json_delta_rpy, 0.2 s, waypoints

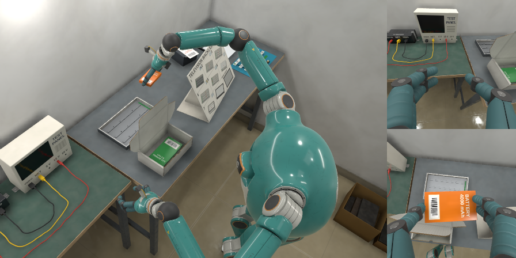R 613 -331 346, 38 -14 -92, -30 -95 2, 91, tips 0 -57 146, 12 47 147, -12 54 147. L 583 193 209, 71 -46 -54, -55 -83 -1, 51, tips 0 35 146, 12 -34 146, -12 -34 146. Base. Camera 358 825 1386, 2 -65 -76, -99 -13 9

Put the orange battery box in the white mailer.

{"right": {"position": {"x": 0.0, "y": 0.5, "z": 0.3}, "rotation": {"roll": -0.1, "pitch": 0.1, "yaw": 0.0}, "grip": 0.60, "thumb": {"thumb_x": 0.0, "thumb_y": 13.0, "thumb_z": 0.7}, "index": {"index_x": 0.0, "index_y": -7.0, "index_z": 0.0}, "middle": {"middle_x": 0.0, "middle_y": -14.3, "middle_z": 0.2}}, "left": {"position": {"x": -0.2, "y": 0.5, "z": 0.3}, "thumb": {"thumb_x": 0.0, "thumb_y": -0.5, "thumb_z": -0.8}, "index": {"index_x": 0.0, "index_y": -0.3, "index_z": 0.0}, "middle": {"middle_x": 0.0, "middle_y": -0.3, "middle_z": 0.0}}, "base": {"forward": -17.8, "left": 24.2, "turn_left": -7.0}}
